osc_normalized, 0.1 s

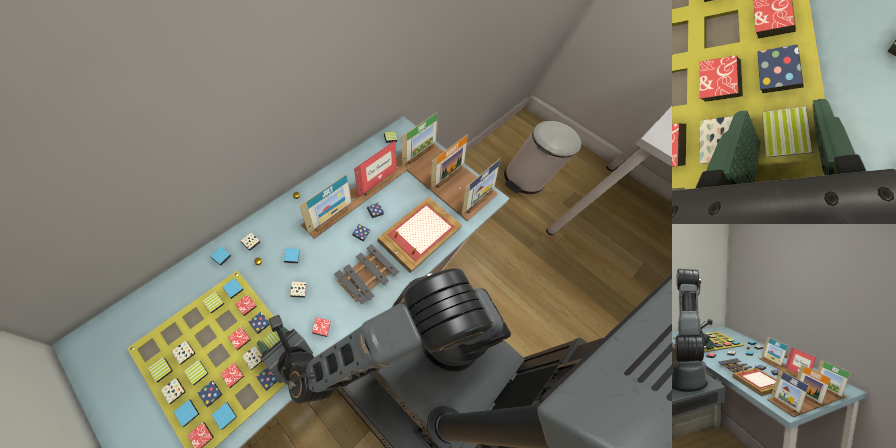R 353 339 33, 76 -1 -65, -1 -100 0, 48. Base. Camera 143 387 920, 34 -37 -86, -68 -73 5

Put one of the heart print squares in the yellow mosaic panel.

[0.000, 0.000, 0.015, 0.000, 0.000, 0.000, -0.12, 0.000, 0.000, 0.000]
